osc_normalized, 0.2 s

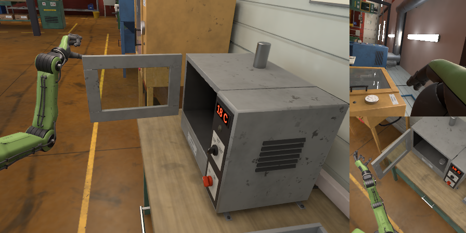R 689 -71 412, 93 -32 -19, 37 75 54, 96, tips 15 -11 124, 23 103 125, 6 104 125, -10 40 66. Camera -161 -827 684, 82 30 -48, 37 -93 5

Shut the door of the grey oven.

[-0.046, -0.026, -0.003, 0.019, 0.020, 0.005, -1.00, 0.000, 0.000, 0.000, 0.000, 0.000, 0.000, 0.000, 0.000, 0.000, 0.000, 0.000, 0.000]
